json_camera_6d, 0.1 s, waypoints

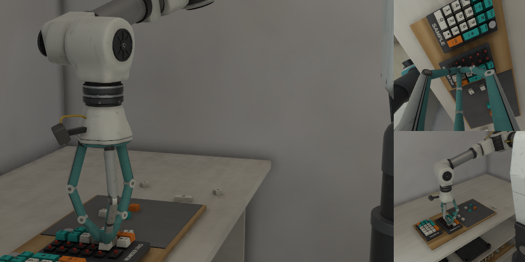R -140 159 959, -1 98 20, -37 -19 91, 3, tips 0 -8 199, 7 4 199, -7 3 199. Base. Camera 399, 1 -98 -20
{"arm": {"position": [-0.140, 0.159, 0.959], "rotation": [-0.931, 0.059, -0.361, -0.366, -0.187, 0.912], "gripper": 0.003, "thumb": [0.000, -0.008, 0.199], "index": [0.007, 0.004, 0.199], "middle": [-0.007, 0.003, 0.199]}, "base": [0.000, 0.000, 0.000]}

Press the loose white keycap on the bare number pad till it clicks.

{"arm": {"position": [-0.140, 0.153, 0.958], "rotation": [-0.920, 0.064, -0.387, -0.392, -0.182, 0.902], "gripper": 0.009, "thumb": [0.000, -0.012, 0.199], "index": [0.010, 0.006, 0.199], "middle": [-0.011, 0.007, 0.199]}, "base": [0.000, -0.001, 0.000]}
